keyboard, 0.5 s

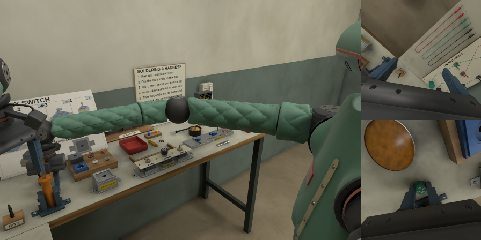R -451 518 658, 6 98 -17, 95 0 32, 27. L -329 273 372, 0 100 0, -31 0 -95, 110. Base. Camera 535, 0 37 93, 100 1 0

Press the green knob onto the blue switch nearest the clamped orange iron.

R> r17 e1 x27
